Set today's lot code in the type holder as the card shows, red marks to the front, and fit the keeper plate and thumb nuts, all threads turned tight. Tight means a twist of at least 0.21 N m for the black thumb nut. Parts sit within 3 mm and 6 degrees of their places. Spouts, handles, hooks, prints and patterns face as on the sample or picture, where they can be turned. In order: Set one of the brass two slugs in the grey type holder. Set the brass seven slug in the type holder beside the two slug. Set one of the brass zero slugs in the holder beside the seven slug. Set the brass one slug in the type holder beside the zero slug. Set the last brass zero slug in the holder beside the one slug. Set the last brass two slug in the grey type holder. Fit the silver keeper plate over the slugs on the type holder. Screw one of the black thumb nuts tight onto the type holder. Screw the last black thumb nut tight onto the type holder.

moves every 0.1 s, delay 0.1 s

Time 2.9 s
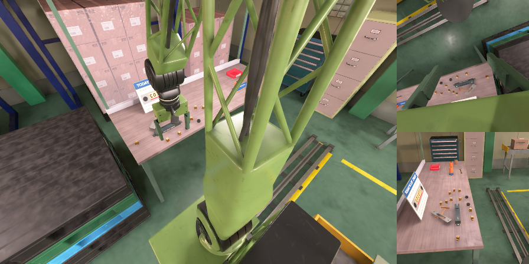C547 R476613359500600500415500448104e513461296

hold
R498502503499503501500
R496506508497507502500
R493510514495512502500
R492513518494516503500
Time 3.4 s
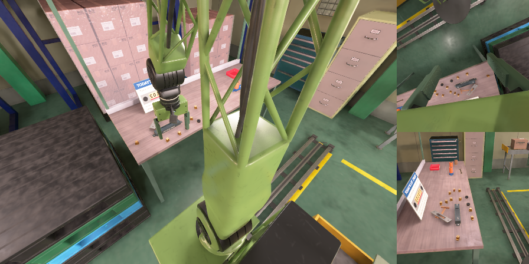C547 R474616362498600496410496457104e510461302

R490515520493518504500
R490515522493518505500
R489515522494518505500
R489515521494518504500
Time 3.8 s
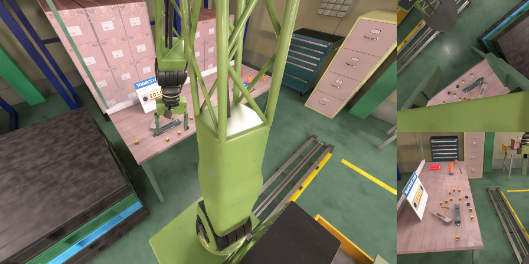C547 R470622371489599487402487483104e504464319

R488515522494518504500
R487516523494518504500
R487516522494518505500
R486516522494518505500
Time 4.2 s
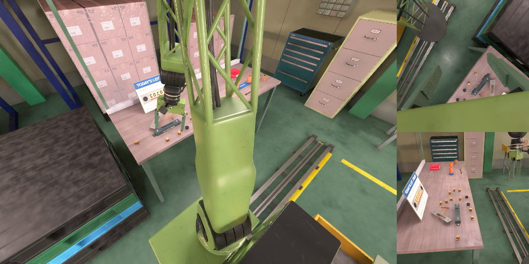C547 R465628379481597483402482508104e500467332

R486517523495519504500
R485517523495519504500
R484516524495518504500
R484517525495518504500
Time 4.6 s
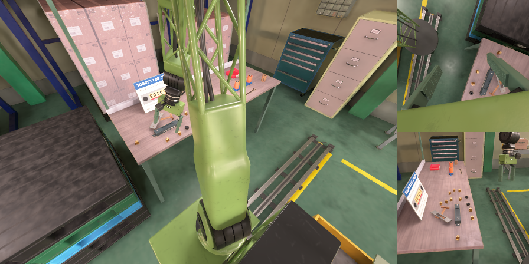C547 R459635389470593482409478536104e497473348

R484517524495519504500
R484517525495519505500
R484518526495518505500
R484518526495518504500
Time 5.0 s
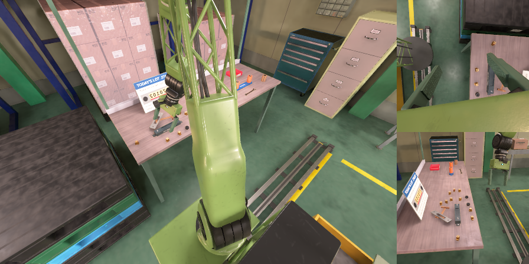C547 R451644401458589485427476564104e493482366

R484518526495519503500
R484518527495519504500
R485519528496519504500
R486519529496519504500
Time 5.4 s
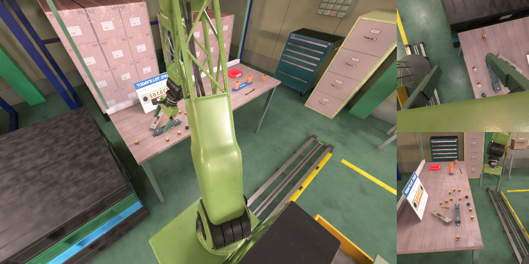C547 R444652413450586491449479583104e489490378

R486519529496519503500
R487520530496519503500
R487520530496519504500
R488520531496519504500
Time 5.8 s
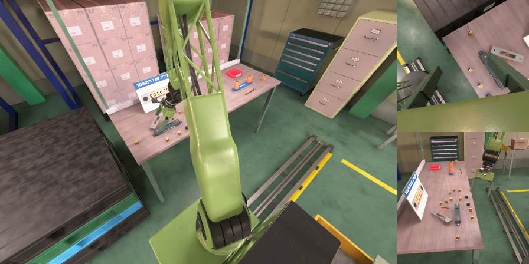C547 R438660426444583500475483595104e485498390

R488521532496519503500
R489521532497519503500
R490521533497519503500
R490521534497520503500
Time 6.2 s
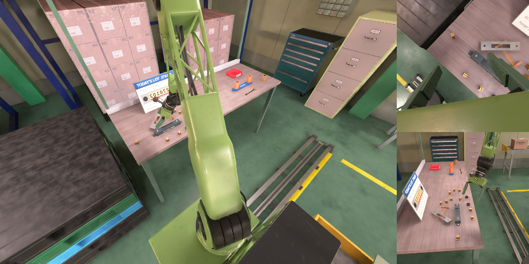C547 R434668438442581510500488599104e482505397

R489521534497520503500
R490522534497519503500
R491522536498519504500
R492522536498519504500
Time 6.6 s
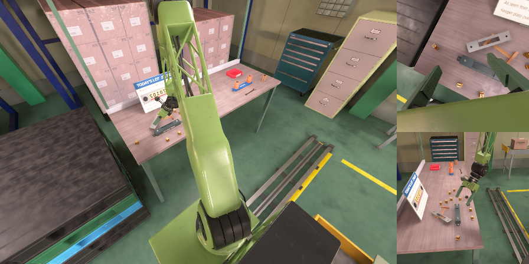C547 R430679454443579524533494594104e476518408

R492522535498519503500
R491521534498519503500
R492518529499516503500
R495512520500511502500
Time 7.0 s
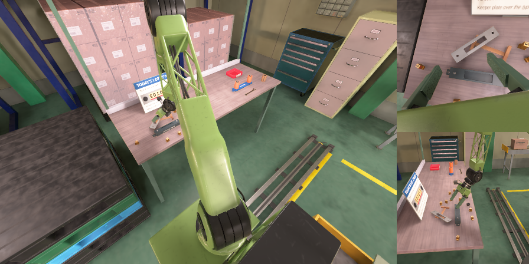C547 R426688469448577536556500583104e471528415

R497506510500506501500
hold
hold
hold
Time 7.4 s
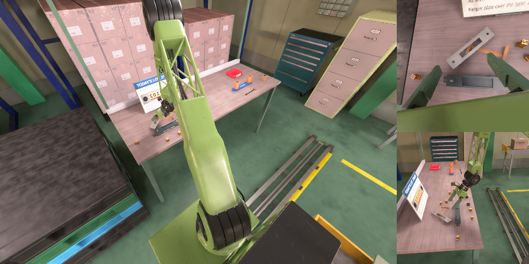C547 R425690471449577539561500579104e469530416

B500500498
B500500488
B500500471
B500500453
B500500442
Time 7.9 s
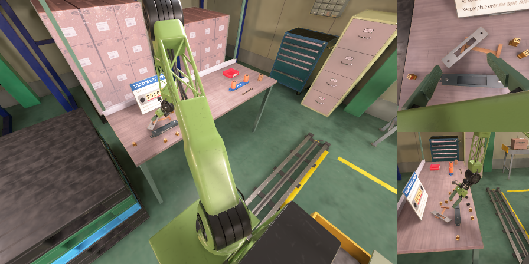C547 R425689471449577539561500579104e472530418

B500500440
B500500446
R500500500 B500500460
B500500478
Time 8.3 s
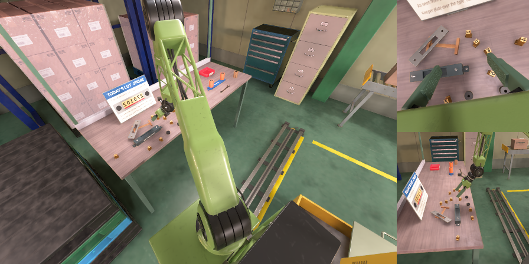C547 R425690471449577539561500580104e471530417

hold
hold
hold
hold
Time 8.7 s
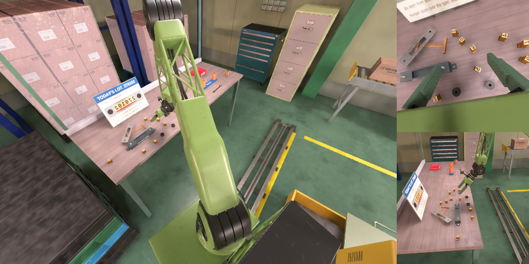C547 R425689471449577539561500580104e469530416

hold
R501500501
R502500501
R502500501
hold
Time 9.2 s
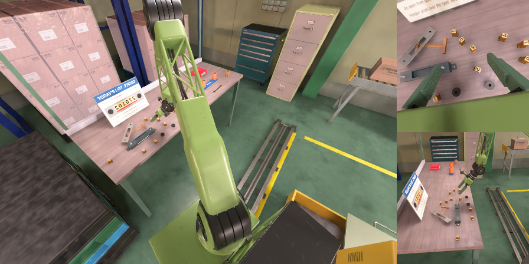C547 R426689472449577539561500580104e470530416

hold
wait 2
B499504495
B496516481
B492532463
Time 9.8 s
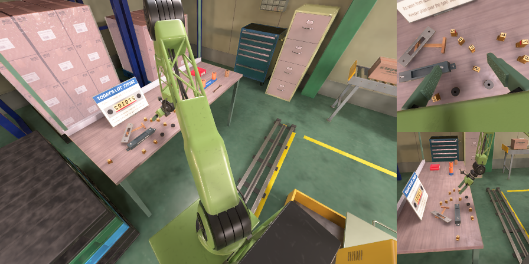C547 R426690472449577539561500579104e469530416

B488543450
B485546446
B486541452
B489528466
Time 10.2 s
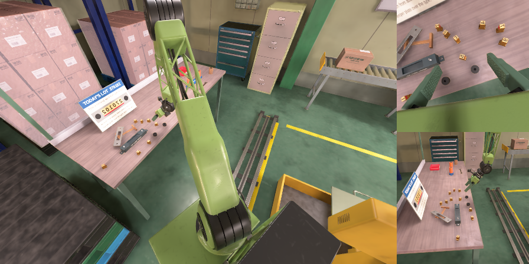C547 R426689472449577539561500580104e468530418

B494512485
hold
hold
hold
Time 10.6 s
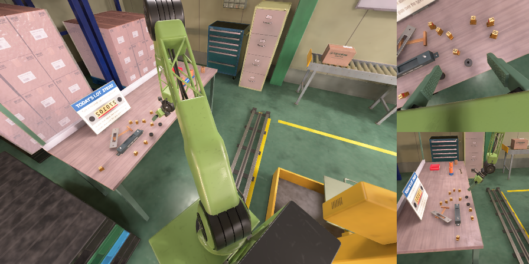C547 R426690472449577539561500580104e470530416

hold
hold
hold
hold
R492502501500500500460
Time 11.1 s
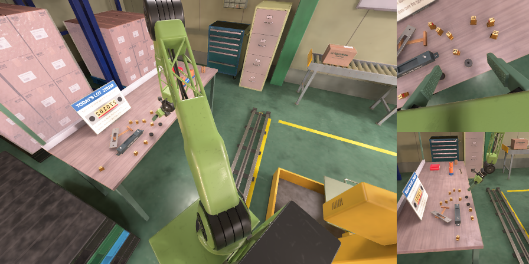C547 R426689472449577539561500580104e470530417

R482504503500500499460
R469507505499501498460
R459509507499501498460
R454510508499502498460
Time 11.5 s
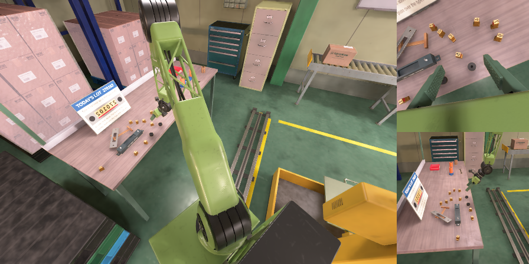C547 R419691473450578538561500579081e464532416

R453510509499502498471
R453509508
R453509508500502499500
R453510508500503499500
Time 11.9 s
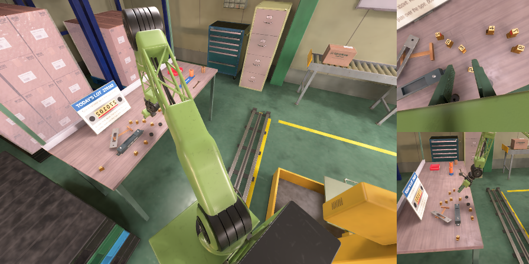C547 R399695477453580538563500578038e450538414

R452510508500503499500
R453510509499503499500
R454509509499503500500
R458508508500503500500
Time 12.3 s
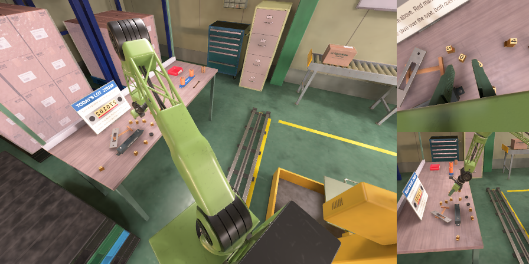C547 R378700480456581539566499575038e436546411

R464508506500503500500
R475505504
R486502503500501501500
R495501501
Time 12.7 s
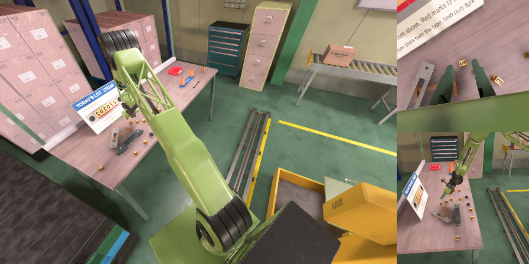C547 R363703483458581540569500573038e426553409

hold
R500500500
hold
hold
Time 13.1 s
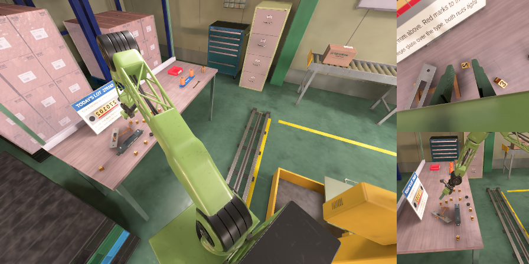C547 R362703483457581541569500572038e425554409

hold
R499505501
R498512502
R497519503
R497521503
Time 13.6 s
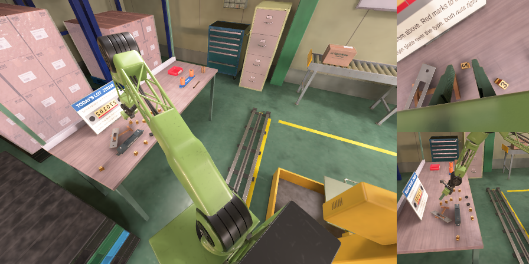C547 R361706484457581541569500572038e425556410

R497522503
R497520503
R498514502
R499508501
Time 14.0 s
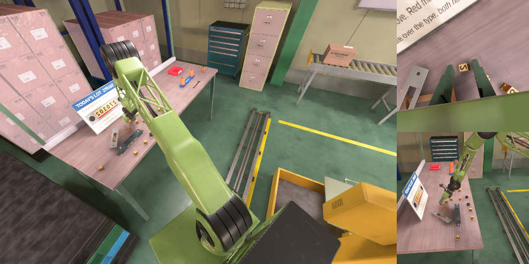C547 R360715485458581541569500572038e423564413

hold
hold
R500500500500500500472
hold
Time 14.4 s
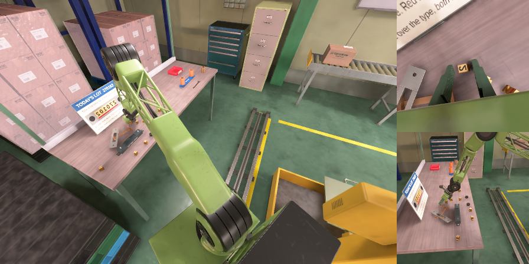C547 R360717485457581541569500572038e422566413

hold
hold
hold
hold
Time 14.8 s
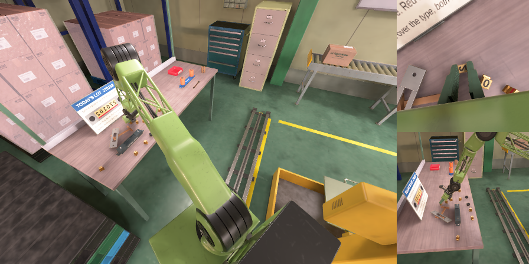C547 R360717485457581541569500572018e422566413

hold
hold
R500494500
R500489500
R501483498499501500500
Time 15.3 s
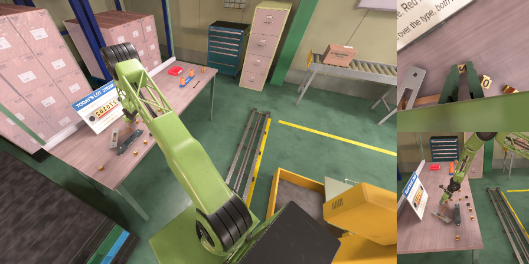C547 R360715485457581541569500572018e422565413

R502482496497503499500
R505486491494508499500
R507493486492512498500
R508497482490514498500
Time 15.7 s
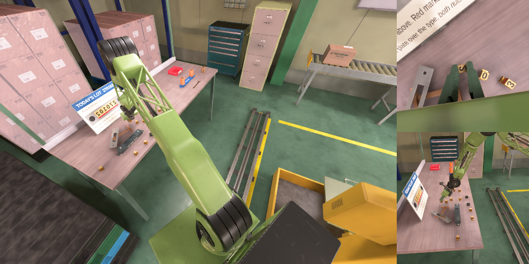C547 R361709482461584539575504566018e423559410

R509499480490515497500
R509498483491514497500
R507499486494513497500
R507499486495513497500
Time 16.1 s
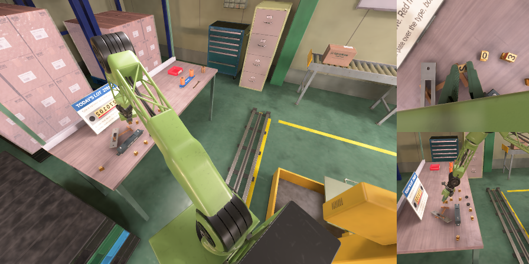C547 R365708475472590534587508548018e422554406

R509499484496515496500
R510498481497517495500
R511498480498519495500
R511498480499520495500
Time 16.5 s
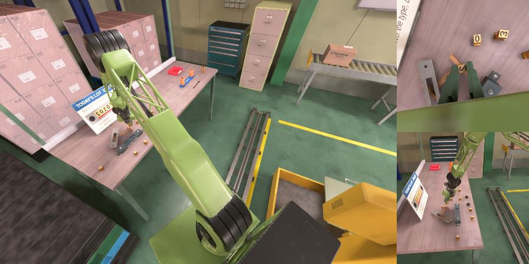C547 R369708468485593534596505527018e419551402

R511498480500519495500
R511498480502519495500
R511498480504519495500
R510498480505519496500
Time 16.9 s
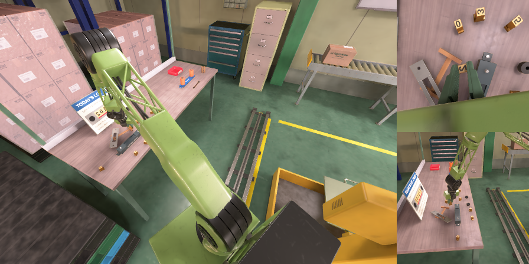C547 R373707460502593537600499499018e414549395

R511498480506518497500
R511498480508517497500
R510497481510517497500
R510498481511516498500
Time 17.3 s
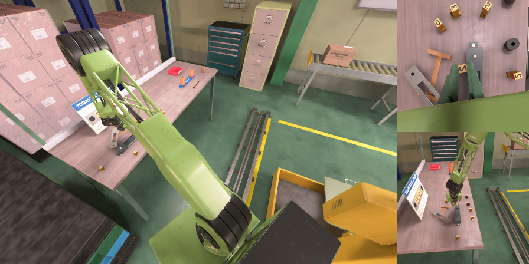C547 R378706451516588544596496473018e408548388

R509500484510513499500
R507502488508509500500
R504505493505505500500
R502506496
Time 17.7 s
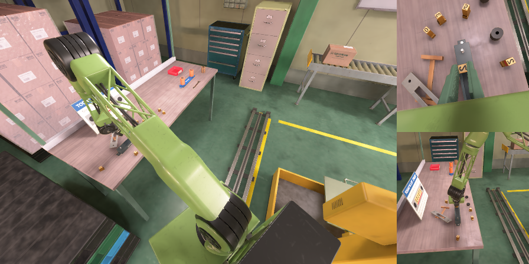C547 R381706445525581552590500457018e402549383

R500505499500501499500
R500503500
R500501500500500500500
hold
